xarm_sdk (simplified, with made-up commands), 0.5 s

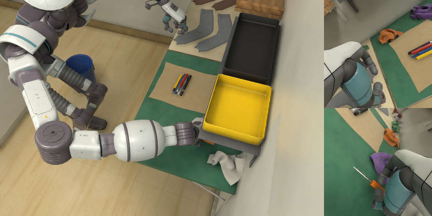R 909 -211 829, 34 0 -94, 12 99 4, 1, tips 24 42 133, 27 71 136, 9 55 84. L 621 290 957, 1 0 -100, -100 1 -1, 11, tips 24 -36 133, 26 -80 135, 9 -54 93. Base. Camera 931 -805 1918, -19 53 -83, 95 32 -1
right.set_servo_cartesian([908.8, -211.1, 829.4, 177.5, 19.5, 172.5])
right.set_gripper_position(6)
right.move_thumb(24.0, 41.6, 133.4)
right.move_index(26.9, 71.1, 136.1)
right.move_middle(9.0, 54.6, 84.2)
left.set_servo_cartesian([621.0, 290.2, 956.6, -179.7, -0.3, -90.6])
left.set_gripper_position(75)
left.move_thumb(24.3, -36.4, 133.3)
left.move_index(26.2, -80.1, 135.0)
left.move_middle(8.6, -54.5, 92.5)
base.move(0.0, 0.0, 0.0)

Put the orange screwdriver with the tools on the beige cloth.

right.set_servo_cartesian([901.0, -209.4, 830.5, 177.6, 18.8, 172.0])
right.set_gripper_position(0)
right.move_thumb(25.1, 45.5, 131.8)
right.move_index(27.3, 68.2, 134.8)
right.move_middle(9.0, 55.1, 84.4)
left.set_servo_cartesian([621.2, 290.5, 956.4, -179.7, -0.2, -90.6])
left.set_gripper_position(76)
left.move_thumb(24.4, -36.5, 133.3)
left.move_index(26.2, -80.1, 134.9)
left.move_middle(8.6, -54.2, 92.5)
base.move(0.2, 0.1, 0.0)
